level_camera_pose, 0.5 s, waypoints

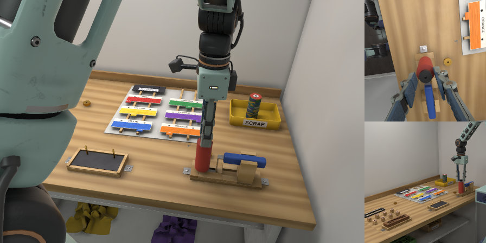R 73 399 515, 0 100 0, 3 0 100, 37. Base. Camera 541, 2 58 81, 100 -4 0
R518600379500600500503500600037 B500500500

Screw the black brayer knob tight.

R518600379500600500417500556037
